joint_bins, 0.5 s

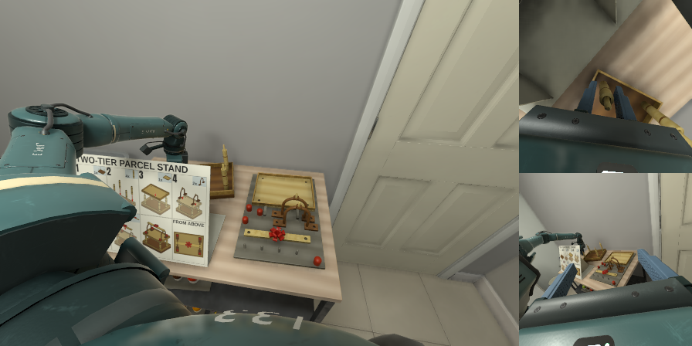R joints 1 27 37 133 -70 83 -26, 343 -233 1201, 45 89 -7, 88 -45 -12, 110. L joints 88 75 -113 68 -92 79 140, 369 619 921, -23 16 -96, 57 82 0, 32. Torso joints 473. Base. Head 34 40. Camera 99 48 1410, 63 43 -65, 56 -83 0

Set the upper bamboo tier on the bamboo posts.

128 128 128 128 128 128 128 255 152 129 142 139 119 165 131 74 128 128 128 128 128 128
